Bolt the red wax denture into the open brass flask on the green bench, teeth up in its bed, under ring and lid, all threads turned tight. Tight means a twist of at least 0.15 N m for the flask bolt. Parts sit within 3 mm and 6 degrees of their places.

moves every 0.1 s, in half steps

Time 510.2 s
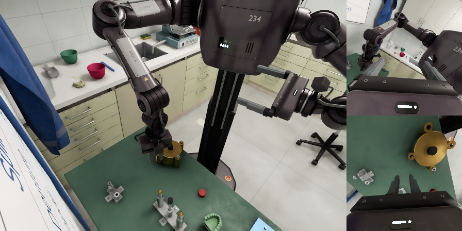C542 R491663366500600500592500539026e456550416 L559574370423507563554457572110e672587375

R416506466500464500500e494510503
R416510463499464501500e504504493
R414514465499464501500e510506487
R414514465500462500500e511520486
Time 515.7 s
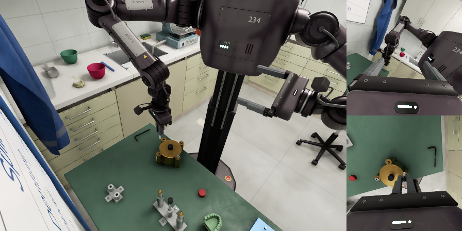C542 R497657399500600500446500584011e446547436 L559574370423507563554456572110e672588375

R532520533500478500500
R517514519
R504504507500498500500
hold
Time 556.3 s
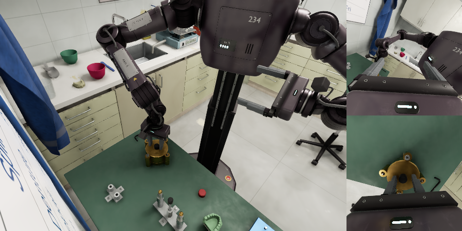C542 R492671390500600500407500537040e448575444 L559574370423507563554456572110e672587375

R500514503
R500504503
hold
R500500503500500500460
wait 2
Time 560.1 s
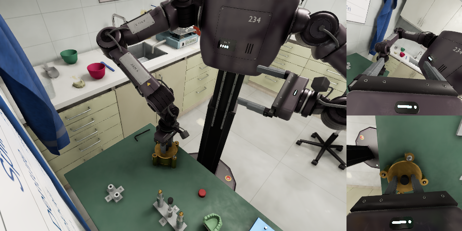C542 R504673389500600500441500419038e452574433 L559574370423507563554456572110e672587375

hold
R499496501499500499512
R499478501
R500454506497500500530
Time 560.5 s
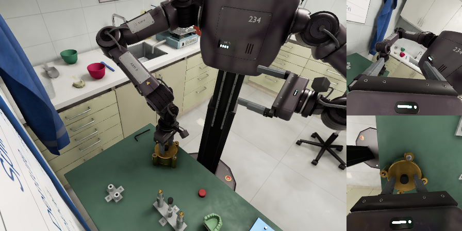C542 R503671389500600500441500419050e451573433 L559574370423507563554456572110e672587375

R505432515489500503500
R505420530479500505500
R508418538472500506500
R508426541470500508500
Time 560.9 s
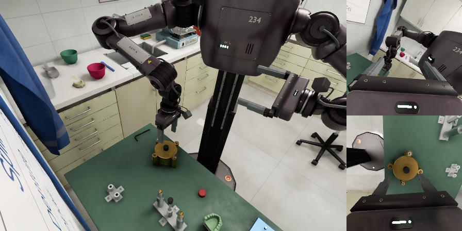C542 R505654394497599485441487420080e446567443 L559574370423507563555457572110e672587375

R506442534475500506500
R505458524482500505500
R503478511490500502500
hold
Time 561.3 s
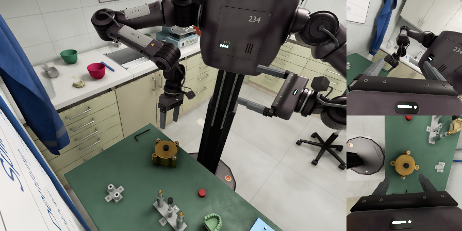C542 R505645399494596471442473423080e444564451 L559574370423507563554457572110e672587375

hold
hold
R492518506507494501460 L492522506494500497460
R482538507514486500460 L479548507489498497460
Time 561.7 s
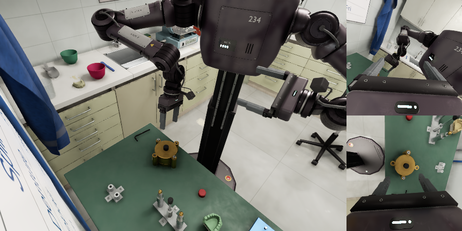C542 R505646399494596473444475421080e444564451 L559576370423509563554457572110e672587375

R473552505520482500460 L465570505484498496460
R469560506523478500500 L456588505479498493500
R469564506524476498460e504508484 L455598504477498492460
R470560508523478497464 L456598505477498492460
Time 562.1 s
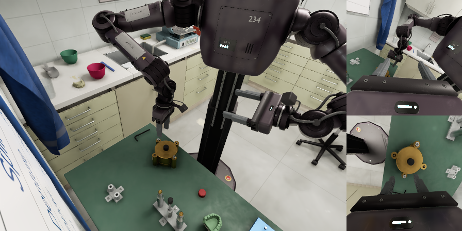C542 R498660400498599489457489410045e445566451 L550595371423521560552466578071e667589372

R475548506518482498500 L458598506477498492460
R483536506513486498500 L456598508477498492471
R493518504507492498500 L456596508477500492500
R499504504 L458598506476500491500
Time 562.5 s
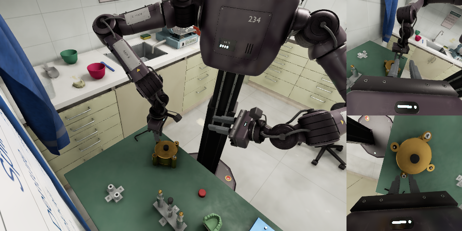C542 R494668400500600500467500406024e445568448 L539617371424535555550476583028e659594369

L458598504476500491500
L458596504477500492500
L458596504477500492500
L458598504477500492500
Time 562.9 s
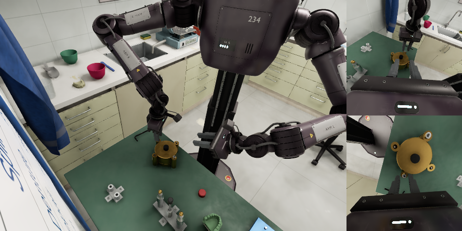C542 R494668401500600500467500406024e445568448 L529639372427549548549488586028e649600367

L458594504477500492500e449528504
L462586505480500492500e449526507
L472568503484500493500
L482548502487500496500
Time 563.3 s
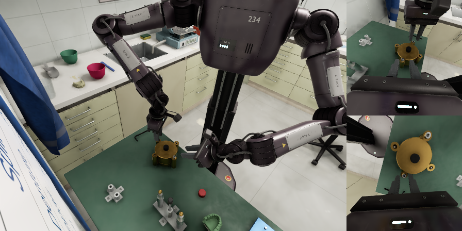C542 R494668401501600500467500406024e445568448 L520658372431559541549498587028e639605368

L493524502
L500506500
L501500501499500499500
hold
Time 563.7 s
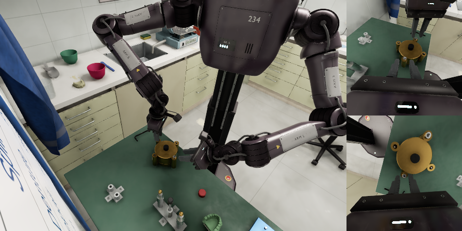C542 R494668401501600500467500406024e445568448 L519662372431561539549500587028e637605368

hold
hold
hold
R503498500 L504496501
R504498499 L506496503
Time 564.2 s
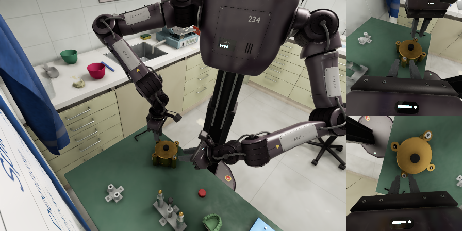C542 R494668401501600500467500406024e445568448 L519661372432562539550500587028e637605368

hold
hold
hold
R503504503 L493506507
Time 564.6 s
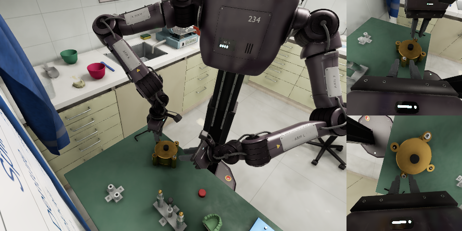C542 R494668400500600500467500406024e446568448 L519661373432562539549500587028e637605368

R504510501 L485516513
R501514501 L480520515
R501514501 L480518515
R503514503 L482516516
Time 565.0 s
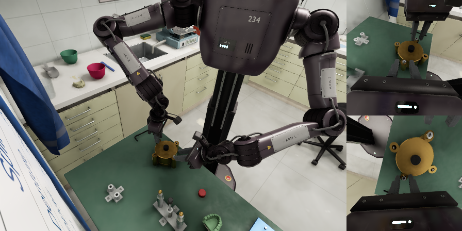C542 R494671400501600500467500406024e446569447 L514666376432562539550500587028e633607369

R503512503 L486516514
L489514509
L493512507
L493512507
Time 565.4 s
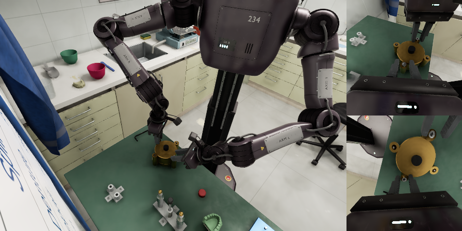C542 R494672401501600500467500406024e446570447 L511669378432562539550500587028e630608370

L493510507
hold
L501500501
R503500500501500501476 L503500500501500501472
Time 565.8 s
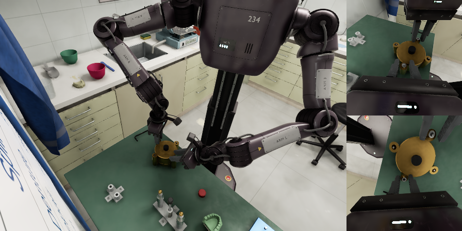C542 R494672400500600500467500406024e446570447 L510670378432562539550500587028e628609371

hold
L501498501500500500500
hold
R503498503
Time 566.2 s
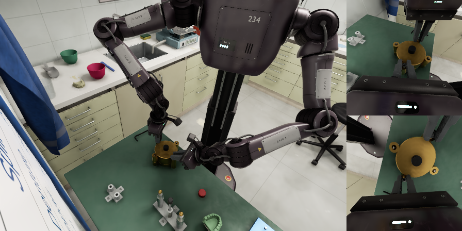C542 R494673400500600500467500406012e446570446 L510671378432562539550500587012e628609371

hold
hold
hold
R501498501500510500500 L503498503500506500500
R501498501500520500500 L503498503500512500500
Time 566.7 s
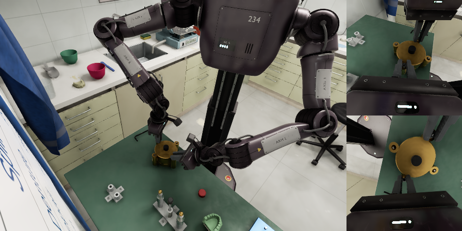C542 R495673401500600500463500407011e446570447 L510671378433561541552500586012e627609370

R500498500499524501500 L504498504500516500500e477480475
R500498500499524501500 L506498506500518500500
R499498499499524501500 L509498505500520500500e473476474
R499498499499526501500 L510498507500520500500e471476472
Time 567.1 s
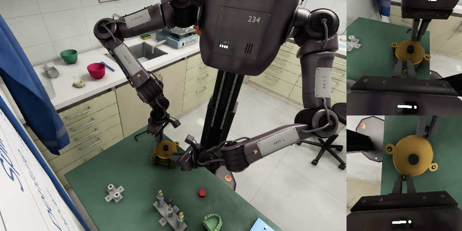C542 R495673401500600500449500414011e446571447 L510671378437561548561500579012e623605366

R499498499499526501500 L509498508500520500500e468476475
R499498499499526501500 L510498507501518499500e468476478
R499498499499526501500 L510498507501520499500e464474479
R497498497499526501500 L510498507501520499500e464476482
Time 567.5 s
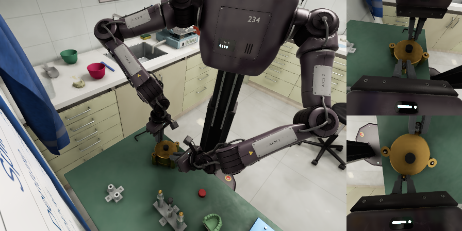C542 R495673401501600500436501423011e446572448 L510671378443561555570500572012e617600361

R497498497499518501500 Le476482488
hold
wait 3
R497498497499504501514 L510498507500504500515
hold
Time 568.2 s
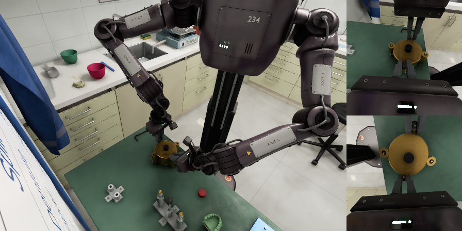C542 R495673401501600500433501426011e446572448 L510671378444561556571501570011e615599360

hold
hold
hold
hold
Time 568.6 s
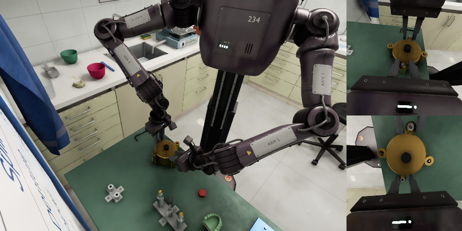C542 R495672400500600500432500427025e446571448 L511670379445561557572500569026e616599360

R501486501501502501515 L507486496500502500514
R501464501 L517466486500500500500e515474478
R506444508496494501540 L531450477499492499540
R512430522492482503500 L545446474499482499500
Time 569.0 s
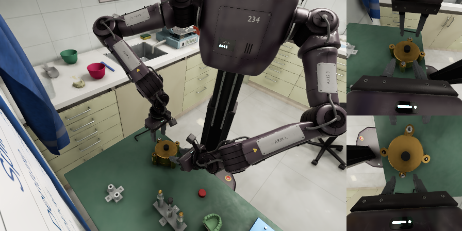C542 R494666401500600499433499426055e445569450 L514664375444562556571500571055e621595357

R518428534489474506500 L550448474500474500500
R519432541486470509500 L550450474500472500500
R516442538486472509500 L545456477500474500500
R510456530490476507500 L535464478501478501500
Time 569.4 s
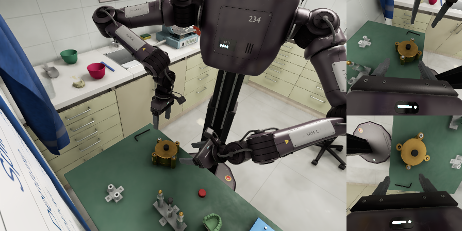C542 R498651409496599488450488414080e443563459 L524653370435562543555500583080e640593358

R506472517494484506500 L524476484501484501500
L511490491
R501498501
hold
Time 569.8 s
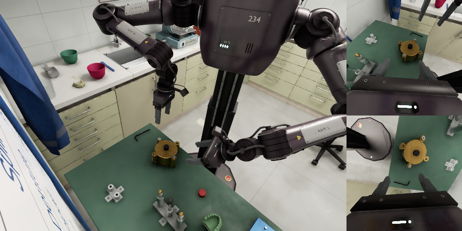C542 R498647411494599485456484411080e443562461 L527650367431562539549500587080e646592360

L501498504
hold
hold
R504500504 L501500504
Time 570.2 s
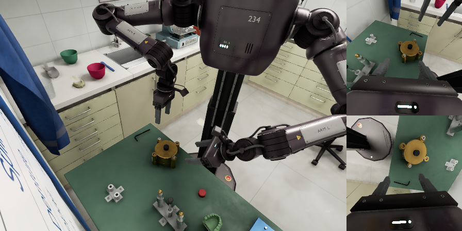C542 R498647411494599485456484411080e443562461 L527650367431562539549500587080e646592360

hold
L503498503
hold
hold
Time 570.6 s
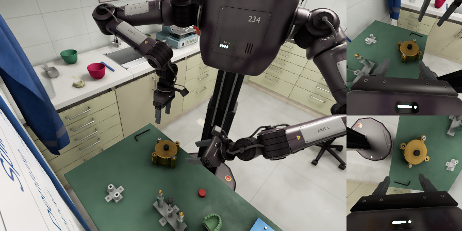C542 R499647411494599486456484411080e443562461 L527650368431562539549500587080e646592360

hold
hold
hold
hold
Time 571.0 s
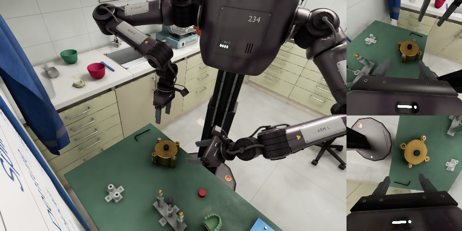C542 R499647411494599486456484411080e443562461 L527650368431562539549500587080e646592360

done
